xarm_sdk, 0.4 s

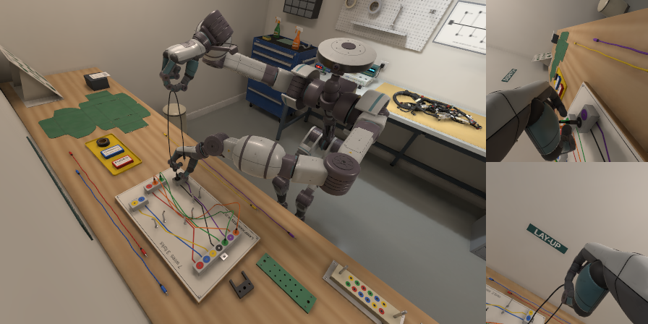R 857 -237 456, 42 0 -91, 91 1 42, 0, tips 24 51 134, 28 65 135, 9 56 79. L 874 -256 78, 61 -4 -79, 0 100 -5, 9, tips 24 -37 134, 26 -79 135, 9 -54 93. Base. Camera 1207 352 777, -59 -45 -67, -68 72 11
right.set_servo_cartesian([856.8, -237.1, 455.9, 154.9, 0.4, 90.4])
right.set_gripper_position(0)
right.move_thumb(24.1, 50.6, 133.6)
right.move_index(28.0, 65.3, 135.5)
right.move_middle(8.8, 55.8, 78.6)
left.set_servo_cartesian([873.9, -256.0, 77.9, -176.1, 37.6, -177.4])
left.set_gripper_position(62)
left.move_thumb(24.4, -37.2, 133.6)
left.move_index(26.5, -78.5, 135.2)
left.move_middle(8.6, -54.1, 93.0)
base.move(0.0, 0.0, 0.0)

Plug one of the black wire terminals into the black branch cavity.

right.set_servo_cartesian([857.2, -237.1, 455.6, 155.0, 0.4, 90.4])
right.move_thumb(28.2, 72.4, 119.3)
right.move_index(32.2, 45.9, 122.0)
right.move_middle(8.8, 56.0, 78.4)
left.set_servo_cartesian([874.0, -255.9, 77.9, -176.1, 37.6, -177.4])
left.set_gripper_position(4)
left.move_thumb(24.3, -42.2, 132.6)
left.move_index(27.6, -70.0, 135.3)
left.move_middle(8.6, -54.2, 93.3)
